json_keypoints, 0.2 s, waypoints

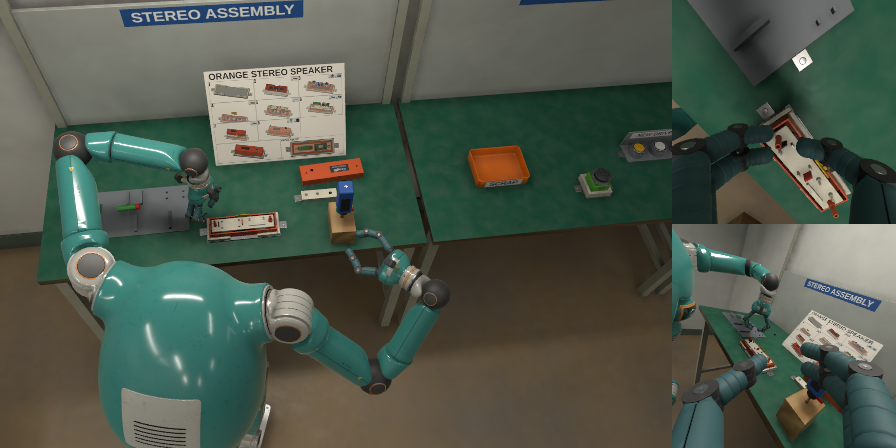R 291 -374 245, 48 87 -7, 80 -41 43, 35, tips 0 -26 145, 12 25 146, -12 25 146. L 417 67 81, 0 -1 -100, 93 -37 0, 20, tips 0 20 129, 12 -18 130, -12 -17 130. Base. Camera -468 -360 1591, 51 3 -86, 14 -99 5
{"right": {"points": [232.8, -478.5, 253.0, 268.9, -362.6, 233.0, 312.7, -385.0, 256.5], "thumb": [0.0, -26.5, 145.3], "index": [11.5, 25.2, 146.4], "middle": [-11.5, 25.2, 146.4]}, "left": {"points": [417.8, 68.4, 201.2, 436.1, 59.4, 81.2, 398.7, 74.4, 81.1], "thumb": [0.0, 19.9, 128.8], "index": [11.5, -17.6, 130.0], "middle": [-11.5, -17.3, 130.1]}, "base": [0.0, 0.0, 0.000]}

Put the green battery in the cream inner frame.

{"right": {"points": [232.8, -478.4, 253.0, 268.8, -362.4, 232.8, 312.9, -385.0, 256.5], "thumb": [0.0, -26.2, 145.5], "index": [11.5, 25.6, 146.5], "middle": [-11.5, 25.6, 146.5]}, "left": {"points": [418.5, 85.2, 201.2, 435.3, 73.2, 81.2, 400.5, 94.5, 81.2], "thumb": [0.0, 20.2, 129.2], "index": [11.5, -18.8, 130.2], "middle": [-11.5, -18.8, 130.3]}, "base": [0.1, 0.0, 0.000]}
